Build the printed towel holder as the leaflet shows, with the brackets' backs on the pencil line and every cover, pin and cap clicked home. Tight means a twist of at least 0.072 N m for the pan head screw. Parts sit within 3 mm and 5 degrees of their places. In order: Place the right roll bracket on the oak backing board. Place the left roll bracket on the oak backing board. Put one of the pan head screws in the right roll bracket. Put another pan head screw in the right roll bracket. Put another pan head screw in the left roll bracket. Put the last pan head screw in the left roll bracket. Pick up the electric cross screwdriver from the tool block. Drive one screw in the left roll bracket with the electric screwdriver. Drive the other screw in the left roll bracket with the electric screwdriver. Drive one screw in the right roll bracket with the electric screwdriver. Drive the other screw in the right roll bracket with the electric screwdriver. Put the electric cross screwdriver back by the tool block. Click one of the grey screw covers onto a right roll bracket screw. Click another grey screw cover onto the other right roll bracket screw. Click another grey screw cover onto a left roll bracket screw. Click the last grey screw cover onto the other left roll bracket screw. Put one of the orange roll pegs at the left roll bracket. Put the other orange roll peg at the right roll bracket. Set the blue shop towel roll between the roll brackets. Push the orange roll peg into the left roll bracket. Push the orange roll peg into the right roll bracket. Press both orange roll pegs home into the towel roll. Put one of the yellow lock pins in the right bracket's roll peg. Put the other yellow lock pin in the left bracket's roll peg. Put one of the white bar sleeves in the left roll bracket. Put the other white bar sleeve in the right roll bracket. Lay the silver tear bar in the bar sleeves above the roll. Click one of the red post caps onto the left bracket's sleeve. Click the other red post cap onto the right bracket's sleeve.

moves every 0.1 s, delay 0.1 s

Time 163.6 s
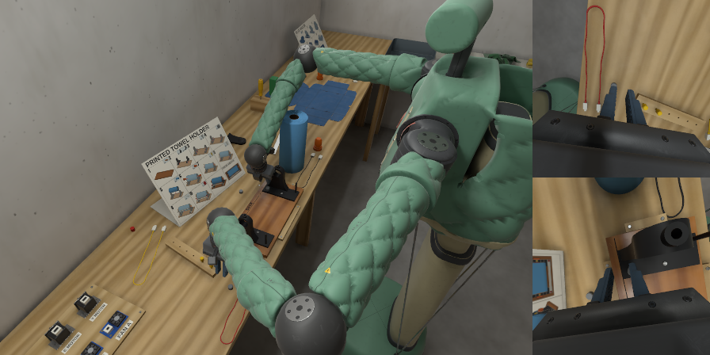C542 R496754536516593534590500457028e550646614 L463744408493599485410500543017e520638314

R481483551500495500500e514484519
R487485554500494500500e516485520 Le493498505
R492488554500493500500e518487521
R495489556500493501500 Le493496506
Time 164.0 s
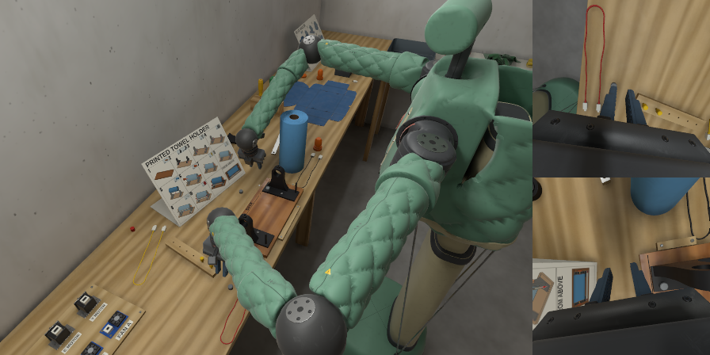C542 R488748557514593535593499464032e558639624 L463744409493599485410500543017e521638314

R498493556500492501500e522493522
R499491556500493500500
R502497556500493500500
R501495557501493500500
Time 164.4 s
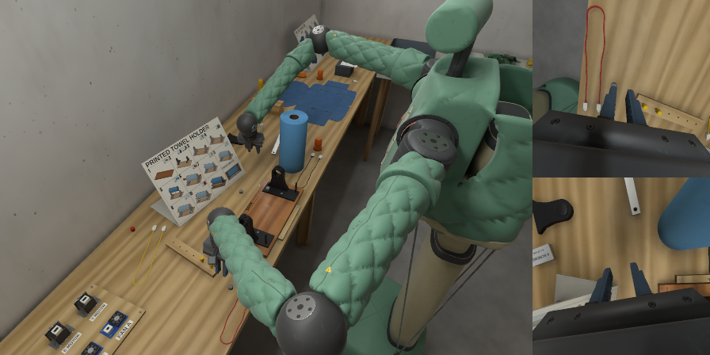C542 R487745580510593536596499474032e570635635 L463744408493599485410500543017e521638314

R503498556501493500500
R505500556500493500500
R506501556500493501500
R505503557500492501500e521499514
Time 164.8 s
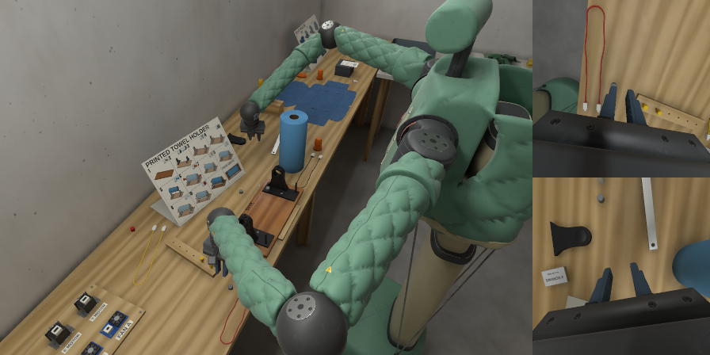C542 R488745604506593537599500484032e582633644 L463744408493599485410500543017e521638314

R505506554500492500500
R505508555500493500500
R504512552500493500500
R503517549501493500500
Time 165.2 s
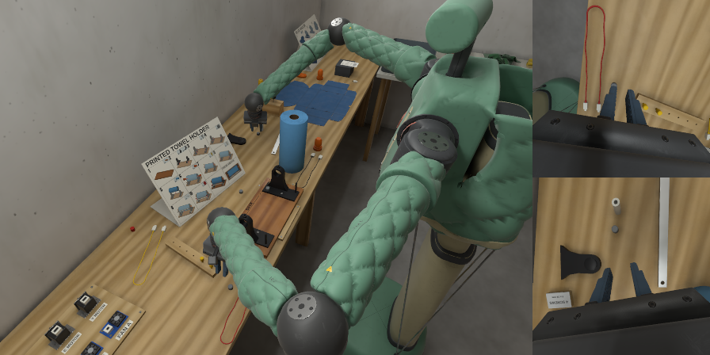C542 R490748627502593537600500495032e592634650 L463744408493599485410500543017e521638314

R503521541501494500500
R501522532500495501500
R499518522500496501500
R500513515
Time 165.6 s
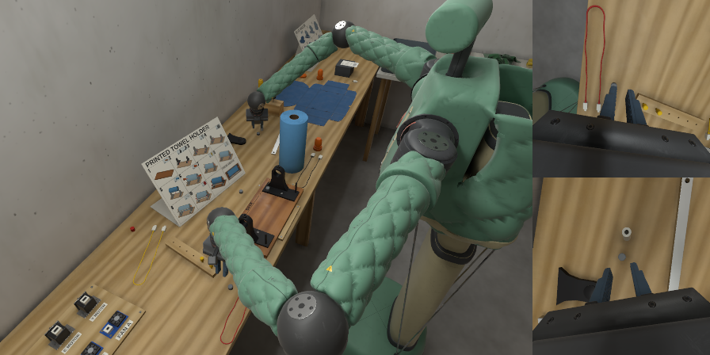C542 R490757643499593537600500503032e595639651 L463744409493599485410500543017e521638314

R500507507500498500500
R501502503
hold
hold
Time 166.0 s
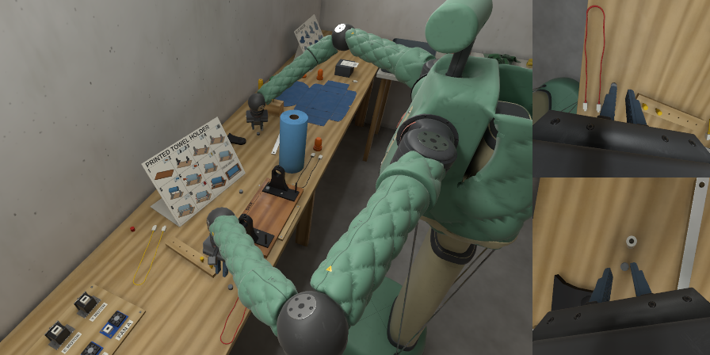C542 R489760646498593537600500505032e595640651 L463744408493599485410500543017e521638314

hold
hold
hold
R501499500
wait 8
R503507503
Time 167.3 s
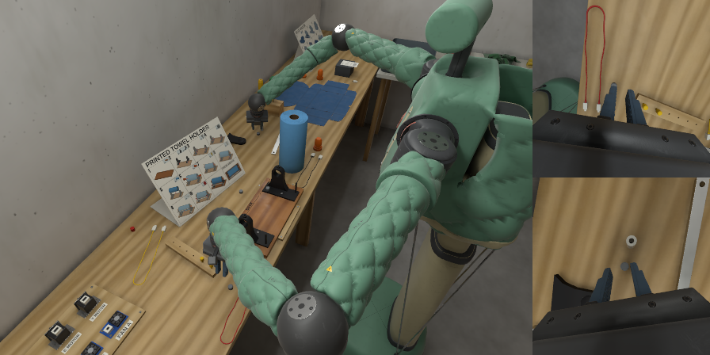C542 R489760646498593537600500505032e595641651 L463744408493599485410500543017e521638314

R504514505e492510495
R505518505500500501500e489512494
R503515504e489512494
R502513502e490512494
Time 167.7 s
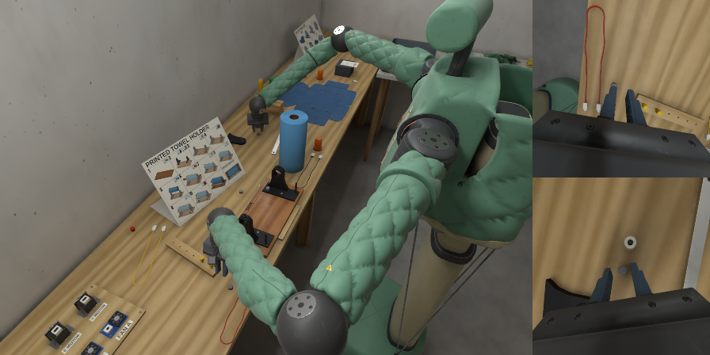C542 R490767647498593537600500505032e594643651 L463744409493599485410500543017e521638314

R501508501e492511495
R501503500
hold
R502499500500500500468
